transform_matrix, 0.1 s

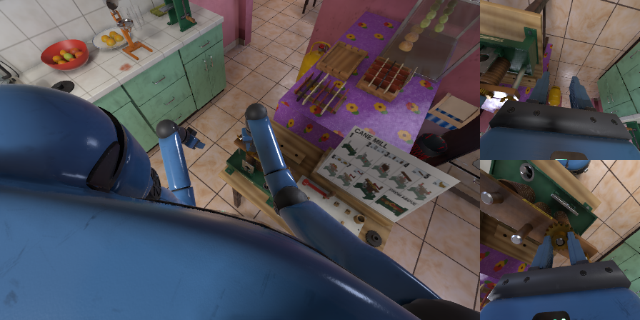R 498 149 1029, 0 0 -100, -51 86 0, 31. L 421 396 1014, 41 -11 -90, 26 97 0, 41. Base. Camera 88 26 1731, 41 19 -89, 41 -91 0
right matrix: -0.862 -0.506 0.003 0.498 -0.506 0.862 -0.001 0.149 -0.002 -0.002 -1.000 1.029; gripper: 0.031
left matrix: -0.874 0.257 0.413 0.421 0.231 0.966 -0.113 0.396 -0.428 -0.004 -0.904 1.014; gripper: 0.041
base: 0.000 0.000 0.000

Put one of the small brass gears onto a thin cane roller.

right matrix: -0.862 -0.507 0.002 0.497 -0.507 0.862 -0.001 0.150 -0.001 -0.002 -1.000 1.028; gripper: 0.049
left matrix: -0.874 0.257 0.413 0.421 0.231 0.966 -0.114 0.396 -0.428 -0.004 -0.904 1.014
